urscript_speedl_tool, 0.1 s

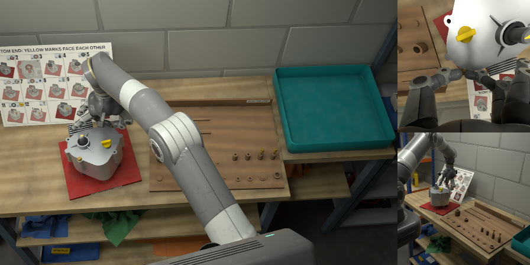R -235 1275 848, 0 100 0, -99 0 12, 3, tips 0 -15 158, 30 117 164, 0 11 160, -30 113 166. Base. Camera 1441, 4 84 54, 100 -4 0

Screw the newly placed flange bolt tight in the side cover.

speedl(in_tool([0.002, -0.004, -0.002, 0.00, 0.00, 1.98]), a=5)
rq_move(255)
set_thumb([0.000, 0.000, 0.000])
set_index([0.000, -0.021, 0.012])
set_middle([0.000, -0.010, -0.005])
set_ring([0.000, -0.023, 0.018])
set_base([0.000, 0.000, 0.00])
